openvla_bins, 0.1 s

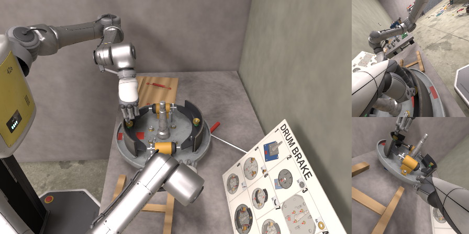R 17 241 830, 0 75 66, 11 -65 75, 39, tips 31 105 101, 29 155 105, 3 165 111, -19 156 105. L -176 4 972, -1 75 66, -21 -64 74, 0, tips 18 -46 133, 19 -58 134, 7 -47 74, -11 -43 66. Base. Camera 804, 0 -76 -65

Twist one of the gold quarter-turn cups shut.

128 128 128 128 128 128 92 128 128 128 128 128 128 128 128 128 128 128 128 127 132 130 129 124 123 0 128 128 128 128 128 128 128 128 128 128 128 128 128 128 128
